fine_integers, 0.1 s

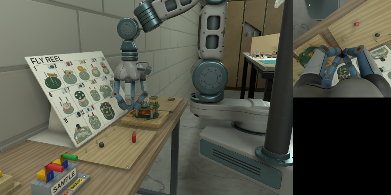R 386 279 97, 1 0 -100, 68 73 1, 15, tips 0 -17 157, 18 0 157, 0 17 158, -17 0 157. Base. Camera -233 713 317, 75 -62 -25, -64 -77 -1
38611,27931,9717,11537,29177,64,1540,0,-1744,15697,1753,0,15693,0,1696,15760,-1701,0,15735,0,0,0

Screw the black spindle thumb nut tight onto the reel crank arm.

40457,24210,10606,9089,30061,-63,43,0,-952,15288,559,0,15078,0,381,15098,-491,0,15112,0,1,-4
